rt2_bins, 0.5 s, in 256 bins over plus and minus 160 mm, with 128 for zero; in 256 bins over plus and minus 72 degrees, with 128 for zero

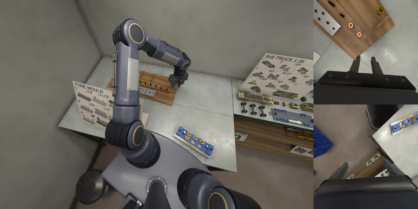R 331 -430 1158, 1 0 -100, 29 96 0, 110. L 516 212 901, -1 0 -100, 85 -52 -1, 33. Base. Head 35 61. Camera 26 36 1576, 39 27 -88, 57 -82 0

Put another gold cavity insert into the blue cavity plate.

0 128 128 128 128 128 128 0 194 191 125 128 128 151 180 128 128 128 128 128
